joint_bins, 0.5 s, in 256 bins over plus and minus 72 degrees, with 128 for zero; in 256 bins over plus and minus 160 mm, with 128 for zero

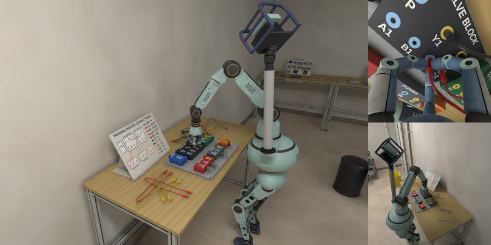R joints -31 31 111 -7 33 106, 383 243 887, 0 -1 -100, 37 -93 1, 9, tips 0 -12 133, 11 6 133, -11 6 133. Torso joints 290. Base. Camera -303 1486 1661, 49 -78 -39, -85 -53 0

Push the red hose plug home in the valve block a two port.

128 129 128 128 127 128 0 128 133 124 120 123 122 135 124 122 128 128 128 128
